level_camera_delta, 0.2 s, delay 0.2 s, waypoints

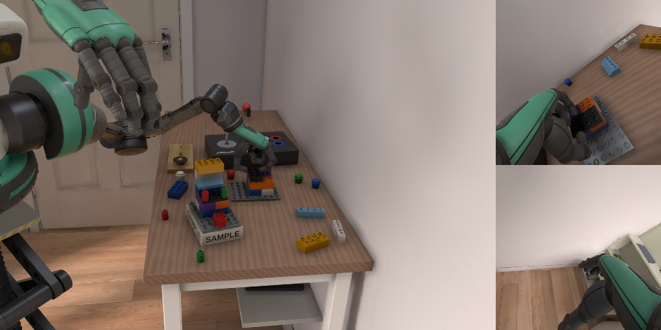R -148 151 462, 0 100 0, 85 0 -53, 96, tips 15 -12 123, 21 106 124, 4 106 125, -13 107 122, -28 104 102. L 33 484 980, 0 100 -5, -99 -1 -11, 18, tips 17 -23 107, 17 -69 108, 6 -43 69, -10 -40 62, -21 -39 56. Base. Camera 537, 2 43 90, 100 -4 0

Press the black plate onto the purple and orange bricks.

R500500500500500500500 L500495500500500500495t501496500i501504500m500499505r500500504l500501503 B501500500
